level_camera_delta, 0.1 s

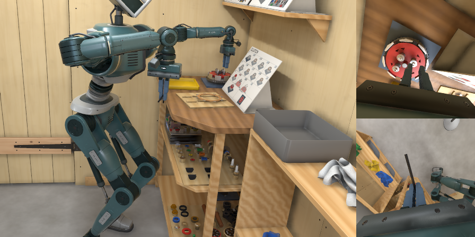R -27 362 1177, 0 100 0, -99 0 17, 4. L 323 423 2111, -1 100 0, 34 0 -94, 17. Base. Camera 1388, 3 35 94, 100 -7 0

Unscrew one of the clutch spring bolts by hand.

R500500500500500500497 L501500499500500499500 B500500500
